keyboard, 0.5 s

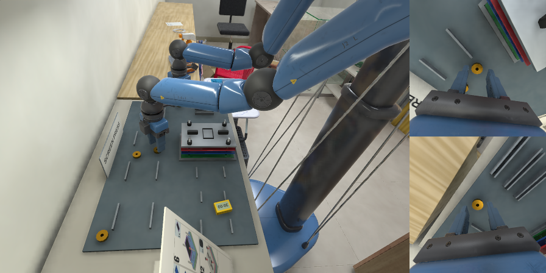R -83 541 841, 0 100 0, 81 0 -59, 42. L -136 543 540, 0 100 0, 69 0 -72, 42. Base. Camera 593, 4 68 74, 100 -6 0

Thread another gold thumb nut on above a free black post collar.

L> d1 f22
